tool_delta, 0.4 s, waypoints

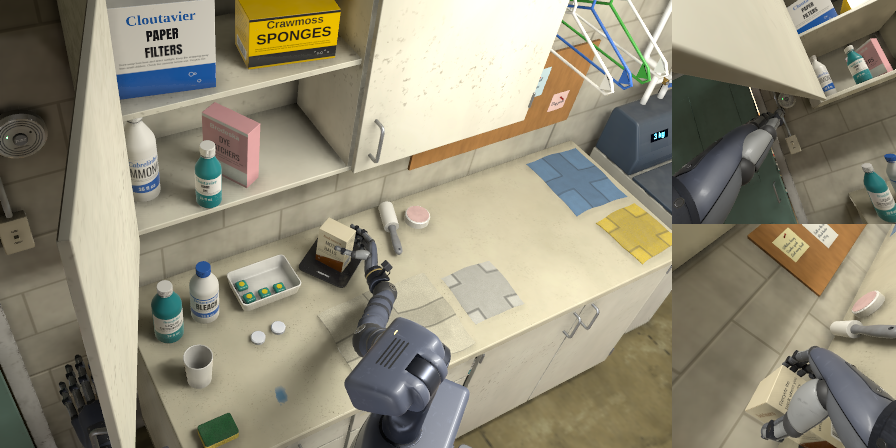R 208 1647 1489, -87 -6 48, 48 -3 87, 84, tips 15 -3 124, 21 97 126, 4 96 126, -12 96 121, -27 97 106. L -319 1327 721, -15 61 78, 44 75 -50, 30, tips 56 -104 74, 27 -144 97, 5 -153 102, -18 -145 97, -40 -122 85. Camera 1793, 8 73 68, 99 -11 0

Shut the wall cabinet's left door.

R527498429500500500501t500500500i500500500m500499500r500499500l500500500 L524461477517510512500t500500500i500500500m500500500r500500500l500500500
